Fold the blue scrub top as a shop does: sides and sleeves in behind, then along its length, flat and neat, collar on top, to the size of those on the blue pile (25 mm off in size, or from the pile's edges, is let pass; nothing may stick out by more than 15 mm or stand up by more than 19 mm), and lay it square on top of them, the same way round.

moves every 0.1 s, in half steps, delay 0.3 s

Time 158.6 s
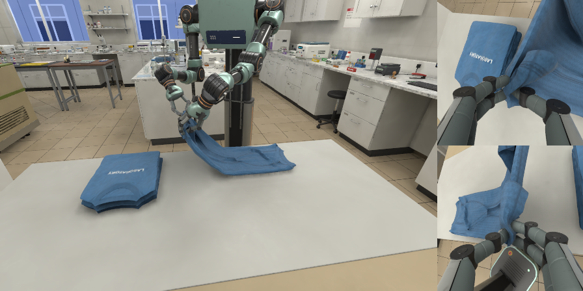C529 R457592505546575453411539476000t500492643i512509645m488507645e465562604 L466591451444581516578546543000t500508643i512492645m488490645e539534511

hold
hold
hold
hold
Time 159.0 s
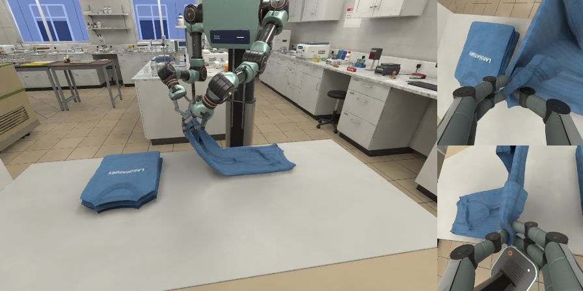C529 R459592505545576453411538476000t500492643i512509645m488507645e465562604 L467591451443581516578546543000t500508643i512492645m488490645e539533510

hold
hold
hold
hold
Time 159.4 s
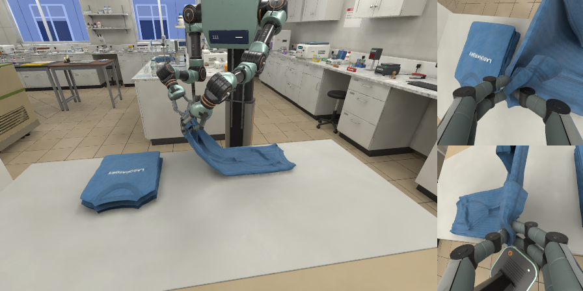C529 R459591505545576453411538476000t500492643i512509645m488507645e465562604 L467591451443581516578546543000t500508643i512492645m488490645e539533511

hold
hold
hold
hold
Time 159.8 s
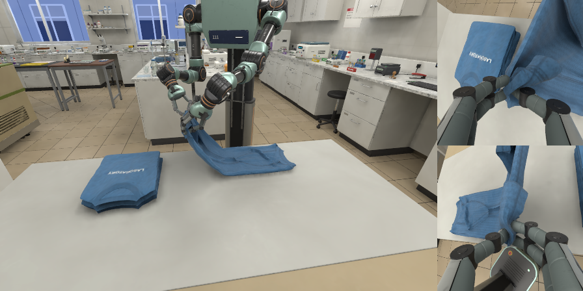C529 R458592505545576453411538476000t500492643i512509645m488507645e465562604 L467591451443581516578546543000t500508643i512492645m488490645e539533511

hold
hold
B498504500
B492513500
B484525500
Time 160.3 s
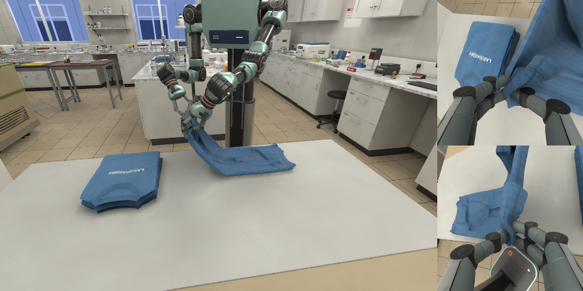C529 R459591505545576453411538476000t500492643i512509645m488507645e465562604 L467591451443581516578546543000t500508643i512492645m488490645e539533511

B477536500
B472546500
B468554500
B465557500
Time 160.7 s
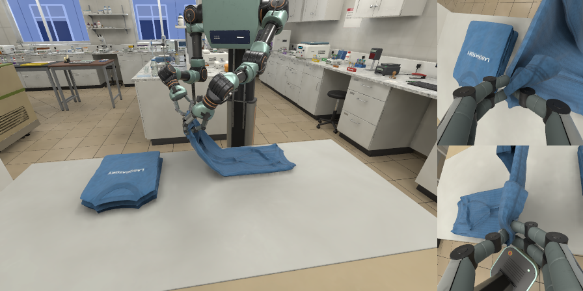C529 R462592506546575453411539476000t500492643i512509645m488507645e471562605 L470592452444581517578545543000t500508643i512492645m488490645e545533512

B466555500
B468551500
B472546500
B476539500
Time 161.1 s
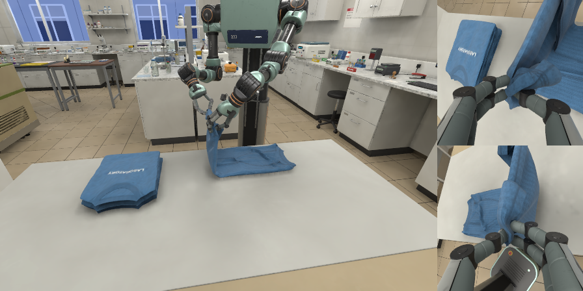C529 R488591509545576453411538476000t500492643i512509645m488507645e495562608 L497591455443581516578546543000t500508643i512492645m488490645e569534515

B483528500
B490516500
hold
hold
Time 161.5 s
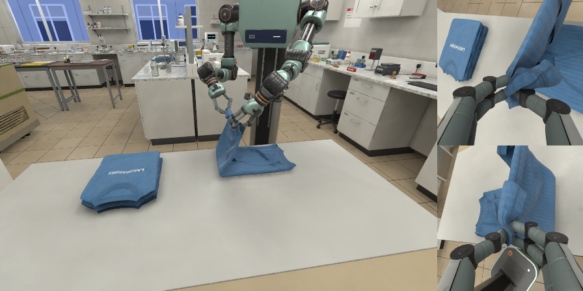C529 R511591512545576453411538476000t500492643i512509645m488507645e517562611 L519591458443581516578546543000t500508643i512492645m488490645e591533517

hold
hold
hold
hold
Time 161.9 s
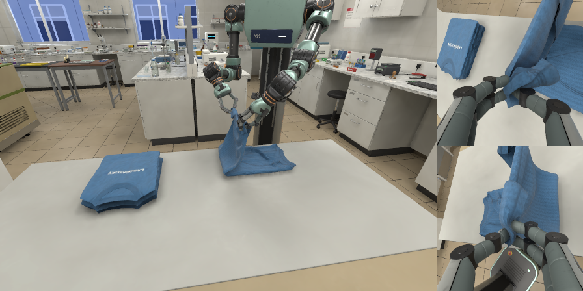C529 R516591513545576453411538476000t500492643i512509645m488507645e521562611 L524591458443581516578546543000t500508643i512492645m488490645e596533518

hold
hold
hold
hold
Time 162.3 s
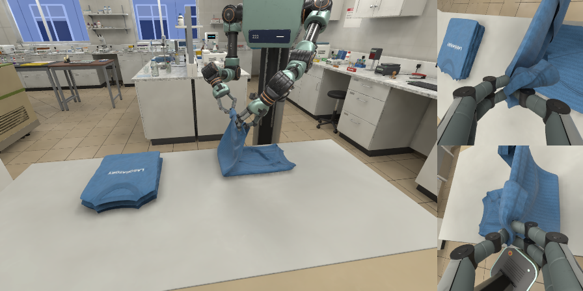C529 R515591513545576453411538476000t500492643i512509645m488507645e521562612 L523591459443581517578546543000t500508643i512492645m488490645e596533518

hold
hold
hold
hold
